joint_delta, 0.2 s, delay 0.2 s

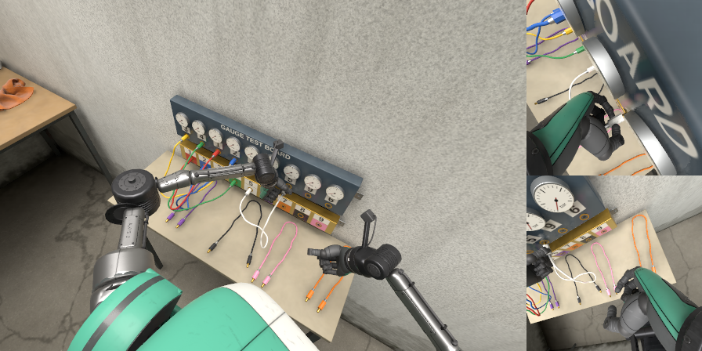R joints 67 46 -62 119 83 -75 124, 403 5 267, -24 85 -47, 51 -30 -81, 15, tips 17 26 107, 17 68 108, 6 44 74, -10 40 66, -21 39 59. L joints 86 50 -87 94 77 -69 142, 581 159 214, 31 -70 -64, -14 -70 70, 2, tips 20 -35 106, 20 -60 107, 6 -45 63, -10 -44 56, -23 -42 51. Torso joints 320. Base. Camera 46 16 967, 58 26 -77, 50 -86 8

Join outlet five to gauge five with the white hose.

R500499500497501500498499t500499500i500500500m500500500l500500500 L502478504463506497483498t503473481i504525480m500500499r500500500l500500500 B500500500
